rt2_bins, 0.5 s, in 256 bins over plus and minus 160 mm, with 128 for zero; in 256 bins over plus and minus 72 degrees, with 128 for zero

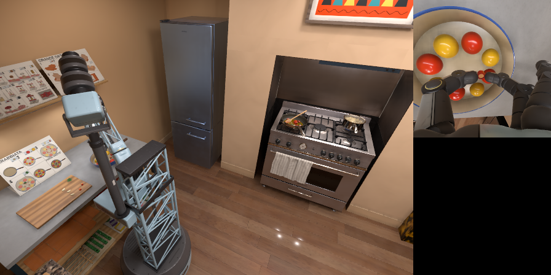R 698 -227 63, 10 -24 -97, 37 -89 26, 12, tips 0 -20 158, 30 115 164, 0 15 161, -30 114 166. Base. Camera -881 619 1288, 41 -71 -57, -87 -50 0

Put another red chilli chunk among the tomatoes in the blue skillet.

0 128 128 97 128 128 121 240 128 128 128 128 128 128 128 128 128 128 128 128 128 128 128
